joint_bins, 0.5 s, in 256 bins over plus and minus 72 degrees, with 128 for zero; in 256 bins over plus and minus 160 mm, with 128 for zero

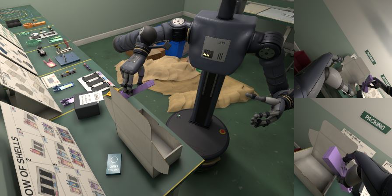R joints 76 49 -54 117 48 -90 64, 576 -203 226, 25 10 -96, 96 -13 24, 39, tips 15 22 124, 23 76 125, 7 76 125, -10 43 56, -22 42 51. L joints -17 28 25 138 83 -40 61, 428 219 204, 34 -94 9, -94 -34 4, 96, tips 15 12 123, 21 -106 124, 4 -106 125, -13 -107 122, -28 -104 102. Torso joints 591. Base. Camera 1034 118 670, -65 -38 -66, -49 87 -2

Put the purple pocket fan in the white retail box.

142 75 96 73 110 94 123 63 129 128 128 128 128 128 128 127 128 128 128 128 128 128 128 128 128 128 128 128 128 128 255 128 128 128 128 128 128 128 128 128 128 128 128 128 128 128 128 128 128 128
